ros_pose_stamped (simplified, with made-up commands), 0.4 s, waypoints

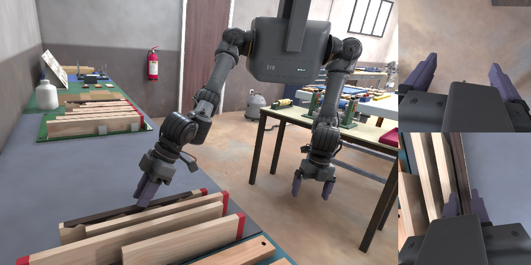R 675 -477 100, 25 -40 -88, -85 -53 0, 24. L 460 53 26, 0 0 -100, 0 -100 0, 94. Base. Camera 1180 -319 489, -93 -4 -35, -7 99 7
right_pose: {position: {x: 0.6751, y: -0.4772, z: 0.0999}, orientation: {x: 0.847, y: -0.472, z: 0.212, w: 0.119}}
right_gripper: {position: 0.0244}
left_pose: {position: {x: 0.4603, y: 0.0531, z: 0.0257}, orientation: {x: 1.000, y: 0.000, z: 0.000, w: 0.000}}
left_gripper: {position: 0.0940}
base: {forward: 0.0000, left: 0.0000, turn_left: 0.000}

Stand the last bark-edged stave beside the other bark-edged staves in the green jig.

right_pose: {position: {x: 0.6742, y: -0.4767, z: 0.0888}, orientation: {x: 0.847, y: -0.472, z: 0.212, w: 0.119}}
left_pose: {position: {x: 0.4602, y: 0.0533, z: 0.0257}, orientation: {x: 1.000, y: 0.000, z: 0.000, w: 0.000}}
base: {forward: -0.0001, left: 0.0000, turn_left: 0.000}
